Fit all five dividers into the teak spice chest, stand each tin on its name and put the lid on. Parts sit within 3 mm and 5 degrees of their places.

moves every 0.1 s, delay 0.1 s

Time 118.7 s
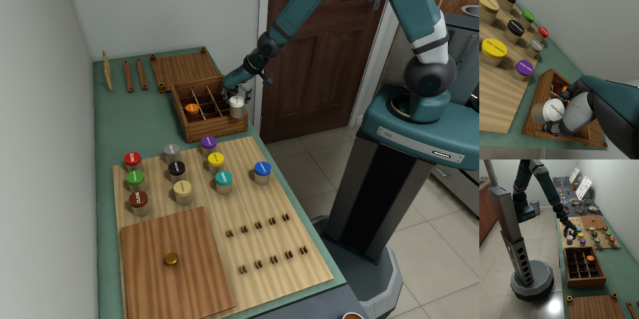C544 R495650483509597521401507510030t515516624i515577625m506545567e571530451

R484500550501507501500
R484500550501506501500
R484500549501506500500
R484500549500506500500
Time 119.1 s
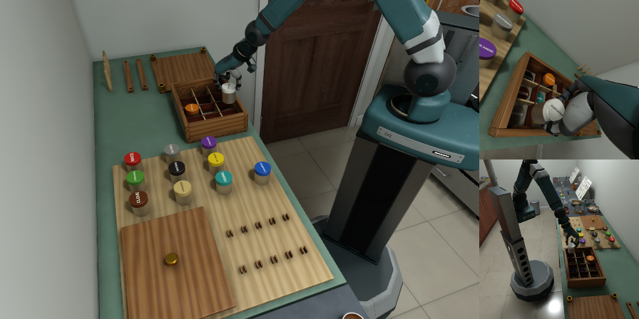C544 R488650504511597520402507520030t515516624i515577625m506545567e566537460

R484500549500506501500
R484500549501505501500t499506499i500493499m500500499
R484499548501505501500
R485500545501505501500
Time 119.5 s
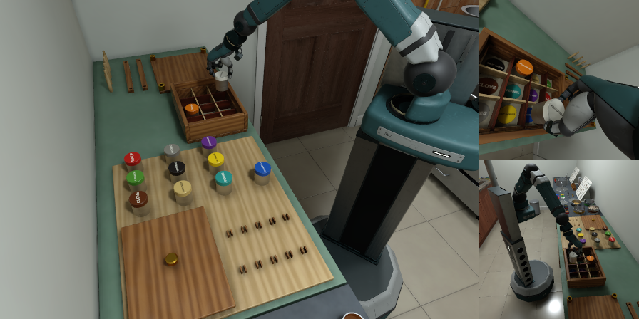C544 R480650526513597519405507529030t515516624i515577625m506545566e561548470

R487502540501504500500
R491507527
R495510514501501501500
R499507505
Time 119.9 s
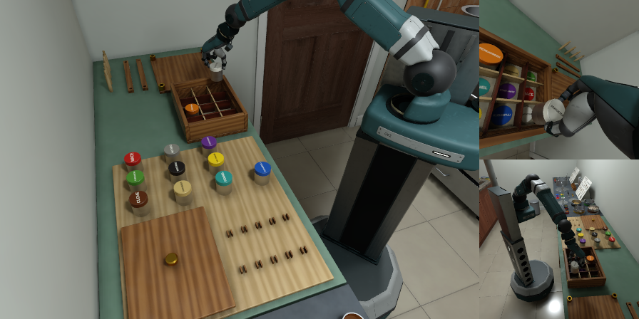C544 R475653540514597519406507533030t514516624i515577625m506545566e558559476

hold
hold
hold
R499506499
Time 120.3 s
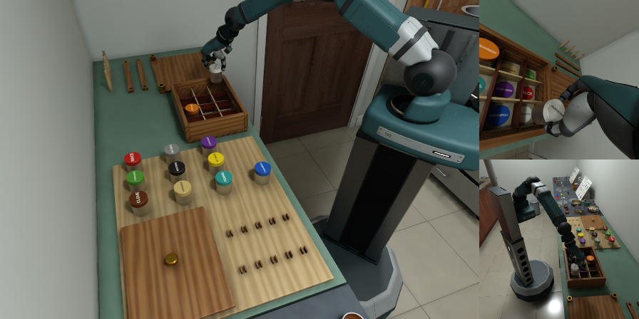C544 R475654541513597519406506534030t514516624i515577625m506545566e558559476

R498514498
R499524498
R500531499
R500531499
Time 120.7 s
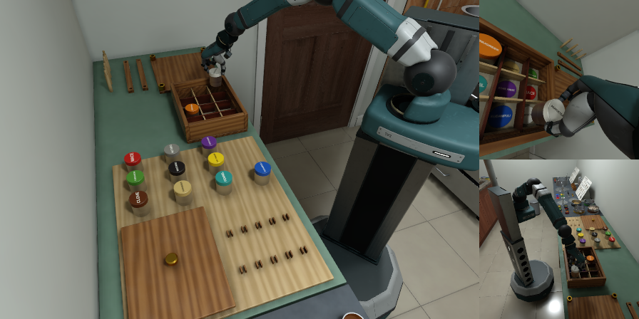C544 R475660540513597519406506534030t514516624i515577625m506545566e556562477

R500527500
R500520500
R500513500t501505500i501496500
R500506499500500500500t500502500i500499500
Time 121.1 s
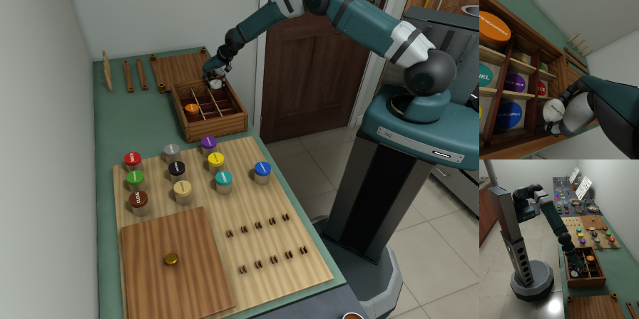C544 R475673540513597519406506534030t514516624i515577625m506545566e554570479

Rt500499500i500501500
Rt500497500i500503500
R500500500
hold
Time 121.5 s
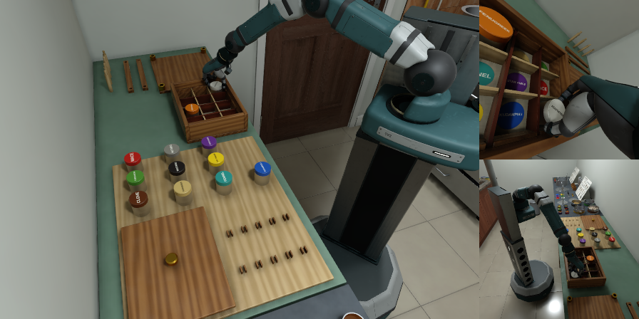C544 R475674540513597519406506534034t514513624i515580625m506545566e554571479

Rm500499503
Rm500499505
Rm500500506
Rt501500500m500500505
hold
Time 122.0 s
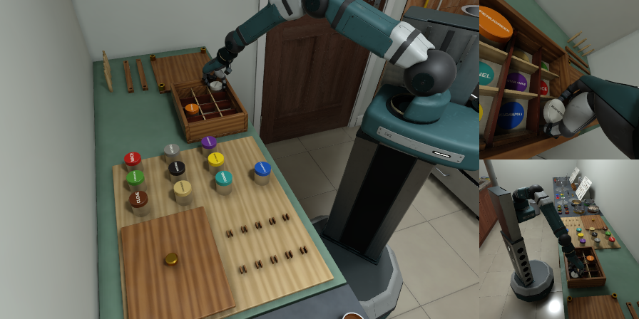C544 R475674540513597519406506534034t514512624i515580625m506544572e554571479

R500498500
R500491500m500500501
R501482499t500496500i500505500
R503473492
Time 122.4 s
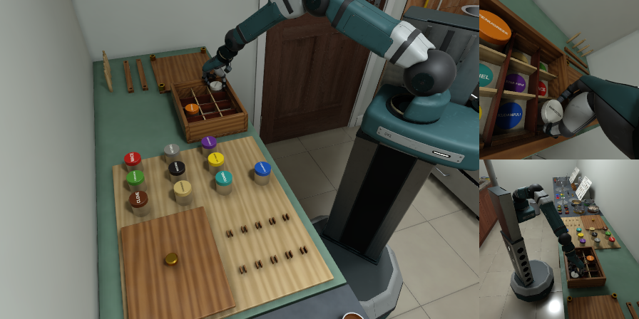C544 R475670540513597519406506534035t515512624i515581625m506544574e555568479

R506469484499500500500
R511480470499500501500
R515493458498499501500
R516499453498499501500
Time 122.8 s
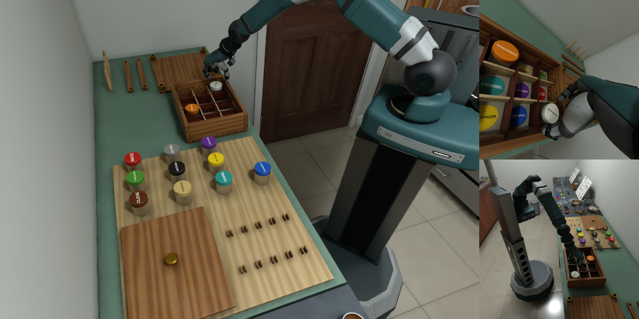C544 R479661528512598518406505533040t515509624i515585625m506544574e558554472

R516500452498499502500
R517500453498499501500
R517500452497498501500
R517501452497498501500
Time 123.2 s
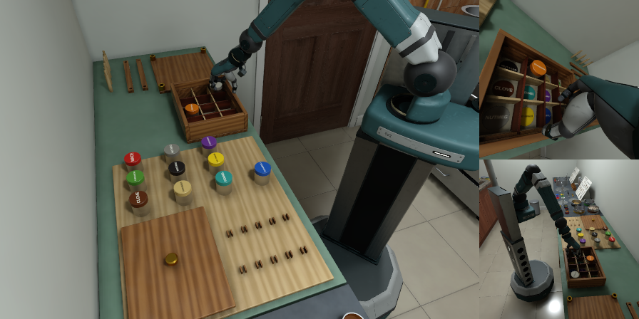C544 R487661507508599515405503530040t515509624i515585625m506544574e562543463

R516500452497498501500
R516500452497497501500
R516500451497497501500
R516500451497496501500
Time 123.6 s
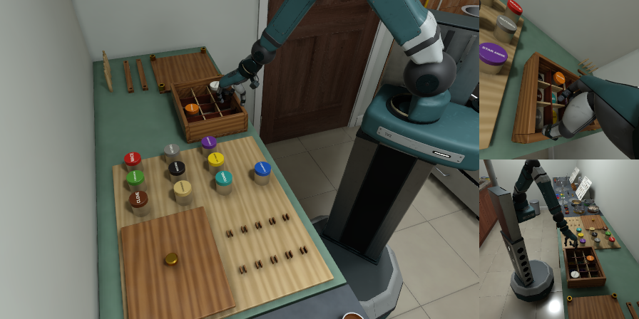C544 R494661486505599512404502527040t515509624i515585625m506544574e566535454

R517500451497496501500
R517500451497495501500
R516501451497495500500
R515501451497495500500
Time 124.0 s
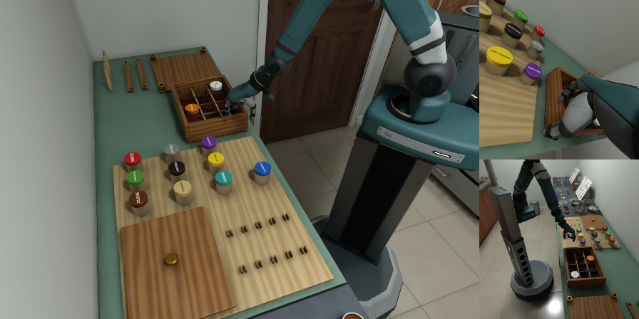C544 R502661465503600508402501520040t515509624i515585625m506544574e569530446

R516500451497494501500
R516500451497493501500
R516500451497493500500
R516500450497492500500
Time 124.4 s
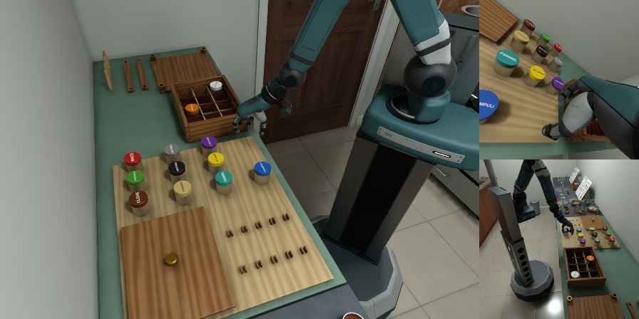C544 R510661444501600505400501510040t515509624i515585625m506544574e572527437

R516500450497492501500
R515501452497492500500
R513504457497492500500
R508509471498495500500
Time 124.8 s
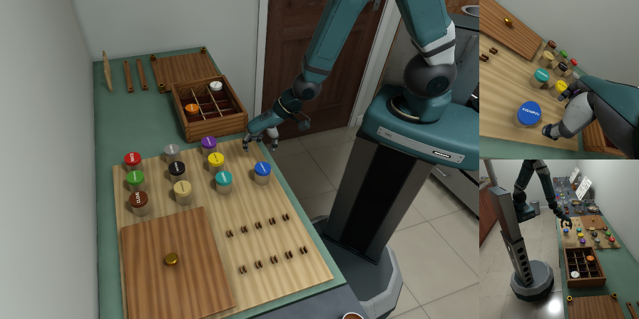C544 R516662425500600501400500497040t515509624i515585625m506544574e573526429

R504513485
R501509493499499500500
R500503497
hold
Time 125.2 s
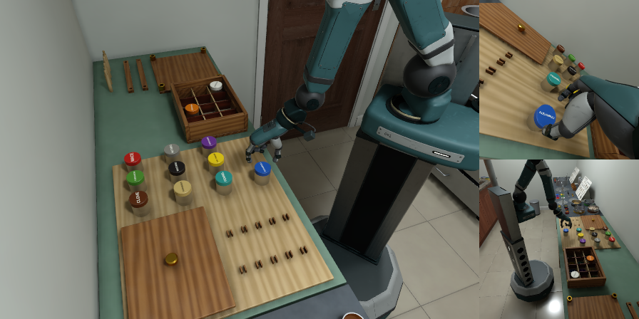C544 R517665421500600500400500495040t515509624i515585625m506544574e570528428

hold
R501508500
R502516500t500503500i500496500
R501518500t500505500m500500499
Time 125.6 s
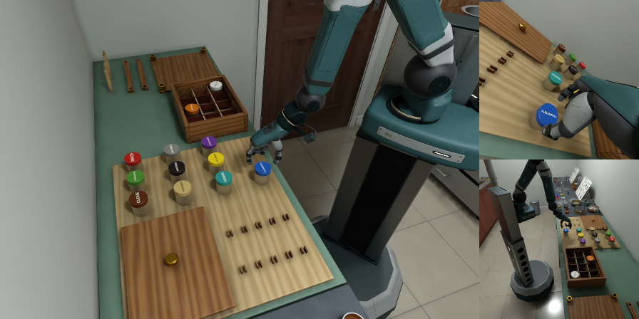C544 R518669421500600500400500495040t515509624i515584625m506544574e566530427

R500517500t500503500m499500500
R500510500t500505500i500497500m500500499
Rt500500501i500499500m500500501
Rt500499500
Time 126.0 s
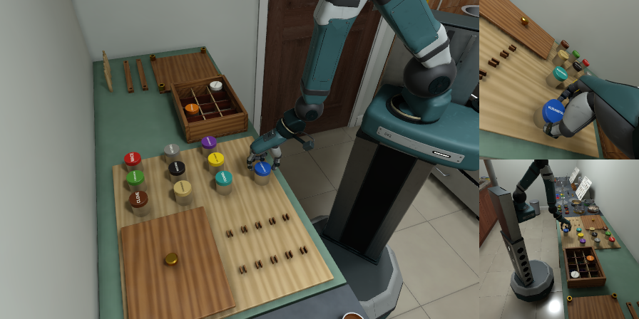C544 R518673421500600500400500495033t515514624i515580625m506544574e562534427

Rt500504500i500495500
Rt500504500
Rt500505500i500495500
R500500500t500502500i500498500m500500499
Rt501505499i501495499m500500497
hold
R500499500t501506499i501494499m500500497
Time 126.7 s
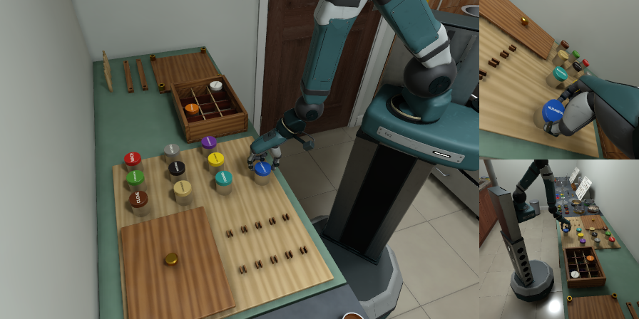C544 R518673421500600500400500495030t515515624i515577625m506544573e562534427

R500491500t500506500m500500497
R500480500m500500497
R500467500m500500497
R500457502500501500500
